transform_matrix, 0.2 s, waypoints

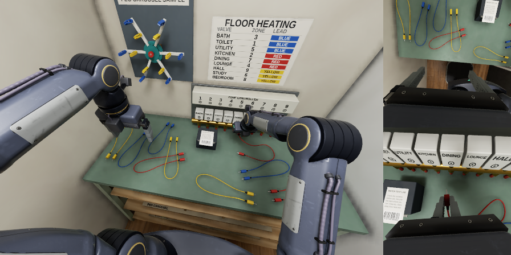R 671 -142 127, 50 9 -86, 18 -98 0, 12. L 343 262 364, 15 0 -99, 0 -100 0, 110. Base. Camera 54 15 709, 72 13 -69, 18 -98 0
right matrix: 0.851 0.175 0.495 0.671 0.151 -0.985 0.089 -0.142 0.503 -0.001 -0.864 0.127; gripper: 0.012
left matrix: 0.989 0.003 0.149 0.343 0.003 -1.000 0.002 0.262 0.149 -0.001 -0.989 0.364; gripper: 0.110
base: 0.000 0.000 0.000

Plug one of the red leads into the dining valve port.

right matrix: 0.865 0.022 0.501 0.688 0.019 -1.000 0.011 -0.143 0.501 0.000 -0.865 0.125; gripper: 0.000
left matrix: 0.989 0.003 0.149 0.343 0.003 -1.000 0.001 0.262 0.149 -0.001 -0.989 0.364
